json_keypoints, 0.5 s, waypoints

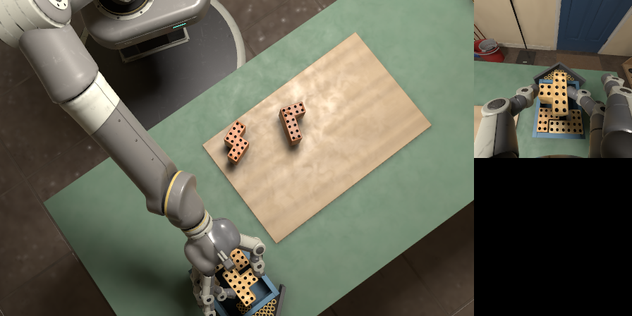R 756 38 164, 72 23 -65, 31 -95 0, 48, tips 0 -37 175, 30 98 175, 0 34 177, -30 97 176. Base. Camera 675 68 1355, -14 4 -99, 33 94 -1
{"arm": {"points": [669.6, 9.9, 241.8, 746.0, 70.2, 163.7, 766.8, 5.5, 163.8], "thumb": [0.0, -36.9, 175.1], "index": [30.3, 97.5, 175.5], "middle": [0.0, 34.4, 177.3], "ring": [-30.3, 97.2, 175.7]}, "base": [0.0, 0.0, 0.000]}

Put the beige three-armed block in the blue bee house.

{"arm": {"points": [703.3, -30.3, 233.8, 783.0, 22.1, 156.3, 798.9, -28.7, 156.6], "thumb": [0.0, -10.7, 166.5], "index": [30.3, 97.2, 175.6], "middle": [0.0, -6.5, 161.4], "ring": [-30.3, 97.5, 175.5]}, "base": [0.1, 0.0, 0.000]}
